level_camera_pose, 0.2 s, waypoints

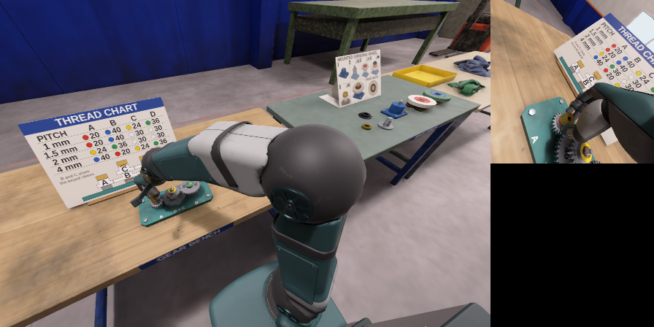R -304 502 356, 0 100 0, -83 0 55, 20, tips 15 31 124, 21 66 125, 4 64 124. Base. Camera 1446, 0 70 72, 100 0 0
R424625339500600500417500555020t500500500i500500500m500500500 B500500500

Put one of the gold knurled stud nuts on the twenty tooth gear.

R424626339500600500417500556043t500486501i500512500m500512501 B499500500
